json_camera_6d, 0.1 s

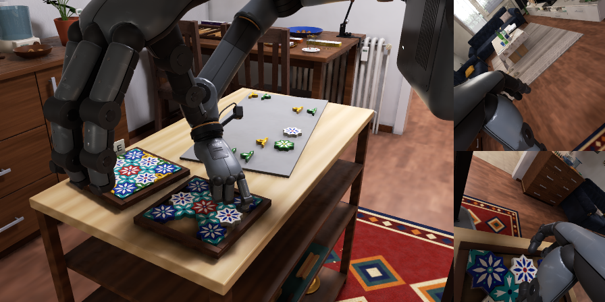R 3 108 834, 1 90 44, 42 39 -82, 30, tips 17 15 108, 27 78 110, 6 44 63, -13 42 57. L -65 -14 314, 1 90 43, 63 -34 69, 96, tips 17 13 122, 29 -106 123, 6 -107 125, -18 -107 121. Base. Camera 1285, -1 -90 -44
{"right": {"position": [0.003, 0.108, 0.834], "rotation": [0.908, -0.191, 0.373, 0.418, 0.393, -0.819], "gripper": 0.030, "thumb": [0.017, 0.015, 0.108], "index": [0.027, 0.078, 0.110], "middle": [0.006, 0.044, 0.063], "ring": [-0.013, 0.042, 0.057]}, "left": {"position": [-0.065, -0.014, 0.314], "rotation": [-0.774, -0.264, 0.576, 0.634, -0.342, 0.694], "gripper": 0.096, "thumb": [0.017, 0.013, 0.122], "index": [0.029, -0.106, 0.123], "middle": [0.006, -0.107, 0.125], "ring": [-0.018, -0.107, 0.121]}, "base": [0.000, 0.000, 0.000]}

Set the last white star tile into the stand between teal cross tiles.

{"right": {"position": [0.017, 0.086, 0.861], "rotation": [0.904, -0.195, 0.379, 0.426, 0.391, -0.816], "gripper": 0.038, "thumb": [0.017, 0.010, 0.114], "index": [0.028, 0.083, 0.115], "middle": [0.006, 0.045, 0.070], "ring": [-0.013, 0.041, 0.062]}, "left": {"position": [-0.064, -0.015, 0.314], "rotation": [-0.774, -0.264, 0.576, 0.634, -0.341, 0.695], "gripper": 0.096, "thumb": [0.017, 0.013, 0.122], "index": [0.029, -0.106, 0.123], "middle": [0.006, -0.107, 0.125], "ring": [-0.018, -0.107, 0.121]}, "base": [0.000, 0.000, -0.001]}
